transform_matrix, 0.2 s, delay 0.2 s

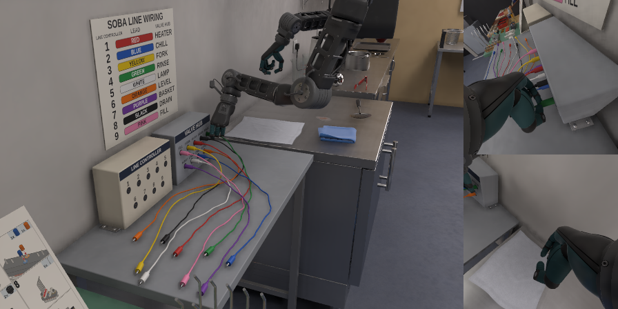R 334 -257 264, -21 1 -98, 98 0 -21, 4, tips 17 33 106, 18 61 108, 6 43 74, -10 40 66. L 493 119 100, 21 -18 -96, -4 -98 18, 0, tips 16 -39 106, 19 -55 109, 7 -45 63, -10 -43 56. Base. Camera 82 1600 672, 21 -90 -39, -97 -23 0
right matrix: 0.000 0.978 -0.210 0.334 1.000 0.002 0.008 -0.257 0.008 -0.210 -0.978 0.264; gripper: 0.004; thumb: 0.017 0.033 0.106; index: 0.018 0.061 0.108; middle: 0.006 0.043 0.074; ring: -0.010 0.040 0.066
left matrix: 0.978 -0.040 0.205 0.493 -0.002 -0.983 -0.184 0.119 0.209 0.180 -0.961 0.100; gripper: 0.000; thumb: 0.016 -0.039 0.106; index: 0.019 -0.055 0.109; middle: 0.007 -0.045 0.063; ring: -0.010 -0.043 0.056
base: 0.000 0.000 0.000

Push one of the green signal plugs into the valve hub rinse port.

right matrix: 0.000 0.978 -0.209 0.335 1.000 0.002 0.007 -0.258 0.008 -0.209 -0.978 0.264; gripper: 0.005; thumb: 0.017 0.032 0.107; index: 0.017 0.061 0.108; middle: 0.006 0.044 0.074
left matrix: 0.977 -0.045 0.206 0.489 -0.006 -0.982 -0.187 0.120 0.211 0.181 -0.961 0.100; thumb: 0.019 -0.050 0.100; index: 0.021 -0.041 0.100
